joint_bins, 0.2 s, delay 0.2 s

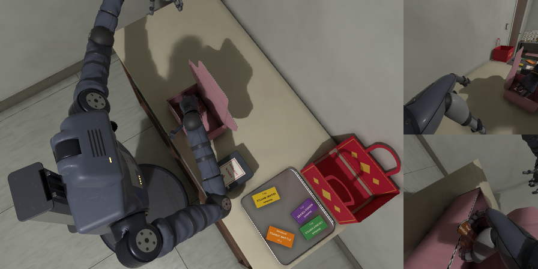R joints 53 0 -77 94 41 -60 -18, 424 217 806, 40 8 -91, -14 99 2, 64, tips 15 7 125, 24 86 125, 7 86 125, -10 39 63, -21 39 58. L joints 48 65 4 48 99 -109 -32, 463 570 1029, -8 -59 -81, -91 37 -18, 96, tips 15 12 123, 23 -106 124, 6 -106 125, -10 -40 66, -21 -39 59. Torso joints 627. Base. Camera 235 -282 2054, 13 29 -95, 91 -41 0

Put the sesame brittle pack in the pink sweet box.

140 133 141 147 140 108 135 172 128 128 128 128 128 128 128 128 128 128 128 128 127 128 129 128 128 128 129 128 128 129 255 128 128 128 128 128 128 128 128 128 128 128 128 128 128 128 128 128 128 128
